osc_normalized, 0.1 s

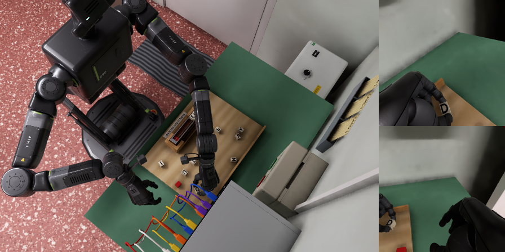R 517 -263 940, 31 43 -85, 81 -59 0, 19, tips 15 23 124, 15 71 125, 6 43 74, -10 40 66, -22 39 60. L 626 -145 861, -14 -34 -93, -91 41 -1, 8, tips 15 -29 124, 16 -61 125, 7 -44 65, -10 -41 58, -21 -40 53. Base. Camera 724 -405 2246, -19 31 -93, 80 60 3

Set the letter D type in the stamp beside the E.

[0.000, 0.000, 0.000, 0.000, 0.000, 0.000, 0.60, 0.000, 0.000, 0.000, 0.000, 0.000, 0.000, 0.000, 0.000, 0.000, 0.000, 0.000, 0.000, 0.000, 0.000, 0.000, -0.042, 0.015, 0.031, 0.003, -0.005, -0.106, 1.00, 0.000, 0.000, 0.000, 0.000, 0.000, 0.000, 0.000, 0.000, 0.000, 0.000, 0.000, 0.000, 0.000, 0.000, 0.000, 0.000, 0.000, 0.000]
